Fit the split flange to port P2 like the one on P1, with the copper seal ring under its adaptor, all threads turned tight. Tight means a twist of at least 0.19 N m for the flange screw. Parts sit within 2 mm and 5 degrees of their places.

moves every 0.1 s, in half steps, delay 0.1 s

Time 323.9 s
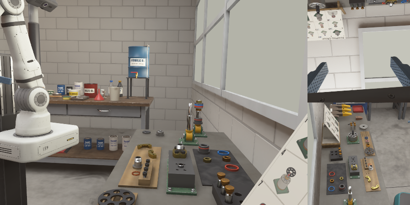C507 R380511434598518494506502600110e352435496

hold
B504500505
B514500517
B527501535
B537501551
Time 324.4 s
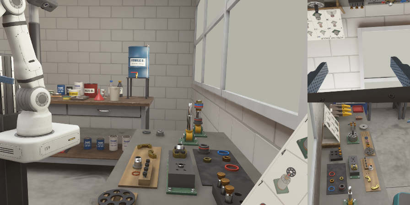C507 R384511433598518496504502600110e355435496

R506500499 B542500560
B541501568
B535501567
R500500502 B523500555
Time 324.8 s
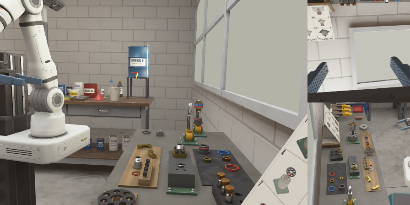C507 R411511433598518506493502600110e373435492

hold
hold
hold
R500500498
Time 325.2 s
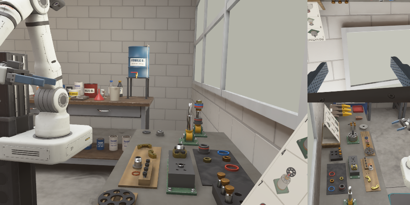C507 R420511435598518513486502599110e381435490

hold
R500500500
hold
hold
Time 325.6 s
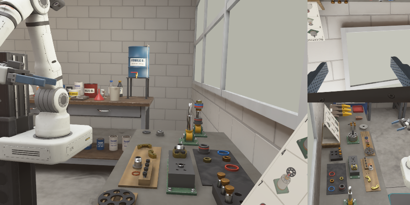C507 R420511435597518514486502599110e381435490

hold
hold
B500500500
R509506505496496502500
R519512510489490507500
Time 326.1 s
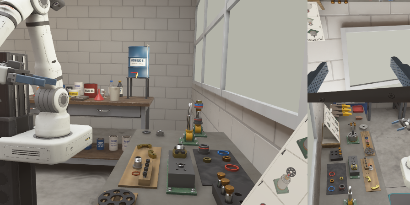C507 R420511435597518514486502599110e381435491

R536524520479480514500
R549534529468470522500
R556542536460462524500
R557544540454458525460
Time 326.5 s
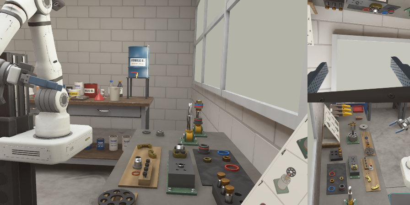C507 R427516439593529523472514595110e384435492

R551544541452454521460
R546542539450452519460
R542538536451452515460
R540534532451452513460
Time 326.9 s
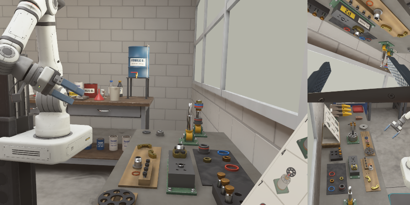C507 R438525447576554537439537570096e388434497

R537530528451450511500
R535526526451450509500
R535520522452448505500
R534518520454448503500
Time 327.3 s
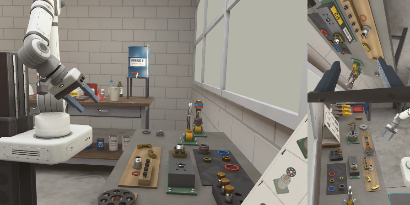C507 R446532454556573538417549527060e390433502

R536514518454448501500
R536510518454448501500
R538504518454446499500
R540500516453446497500
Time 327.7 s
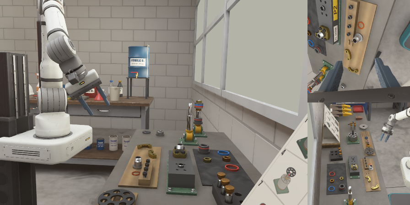C507 R454535458542586530416549477056e390433507

R544498515455446495500
R546494517457446495500
R548488519457444493500
R551484521457444493500
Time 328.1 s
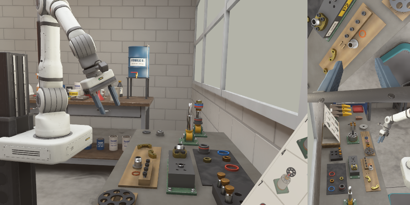C507 R463535461535592516436536432056e388433511

R551482525459446490500
R551478527461450490500
R543480526467458491500
R534482520475468493500
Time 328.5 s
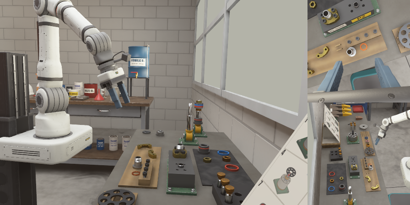C507 R474532466538593502471513405056e385433514

R524488514485478494500
R515492508491486495500
R507496505496494498500
R502498502498498500500
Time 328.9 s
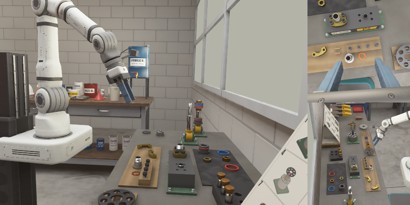C507 R479529470542591497490501401056e383433514

hold
R500500500
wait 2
R500502500
R500510500e500510500
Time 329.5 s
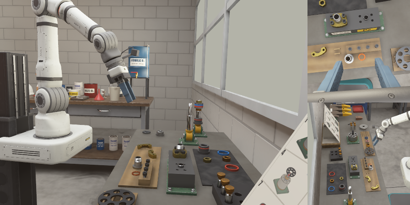C507 R479529470542591496491500400056e383433514

R500520500e498522500
R500530500e498532502
R500538500e498538500
R500548500e502542500
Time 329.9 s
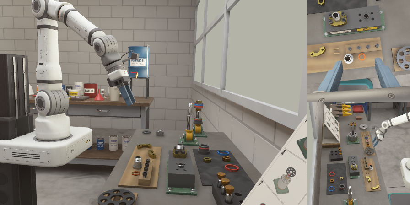C507 R479533470542591496491500400056e383437514

R500554500e504544498
R500550500e502544498
R500544500e500544500
R500542500e498544500
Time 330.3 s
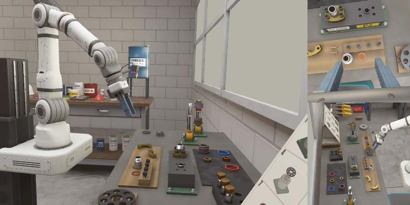C507 R479543470542591496491500400056e384446514

R500542500e498544500
R500544498e498544500
R500544498e500544500
R500544500e500544500
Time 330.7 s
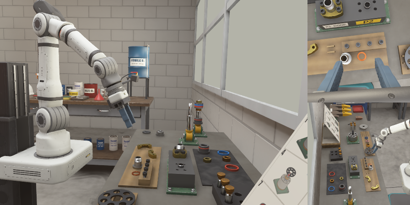C507 R479553470542591496491500400056e384455514

R500544500e500544500
R500542500e498544502
R500544500e498544500
R500544500e498544500
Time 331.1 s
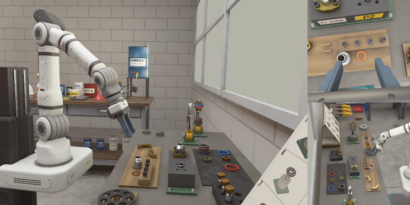C507 R479562470542591496491500400056e384465514

R500542500e498544500
R500542500e498544500
R500544500e500544500
R500544500e500544500
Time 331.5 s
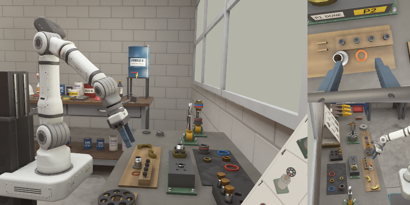C507 R479571470542591496491500400056e384474514

R500542500e498544500
R500538500e496544502
R500532500e494544505
R500522500e494532503
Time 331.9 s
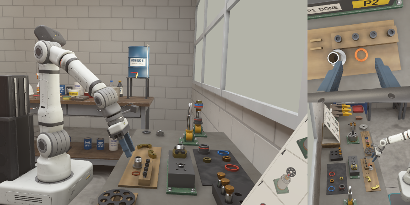C507 R479580470542591496491500400056e384483514

R500512500e498516502
hold
hold
R500502500
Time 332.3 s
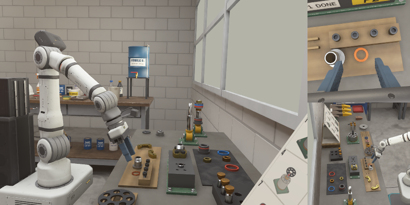C507 R480583470542591496491500400056e383488515

R510508495
R519518492
R519530492
R512534495500502498500
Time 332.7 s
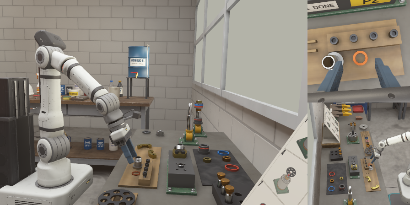C507 R482586469542591496491500400056e386488513

R504526498
R502512498
hold
R500500500
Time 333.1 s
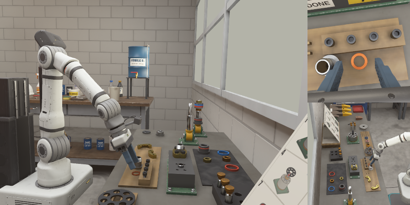C507 R483590468543590496490500401056e390488511

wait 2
R504508500498496500491
R508518499498494500500
R514528499500494500500
R516532498500494500500
